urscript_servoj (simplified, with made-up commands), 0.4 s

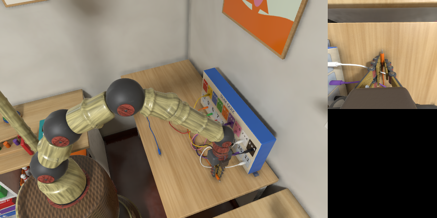R joints 21 33 23 79 -2 45 78, 646 -240 23, 0 -3 -100, -99 14 0, 11. Torso joints 73. Camera 242 -584 989, 29 62 -72, 88 -48 -6
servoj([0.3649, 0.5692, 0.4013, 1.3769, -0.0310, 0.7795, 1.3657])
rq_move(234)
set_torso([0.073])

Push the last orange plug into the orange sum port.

servoj([0.4202, 0.3634, 0.4523, 1.5796, -0.0300, 0.7290, 1.3109])
rq_move(255)
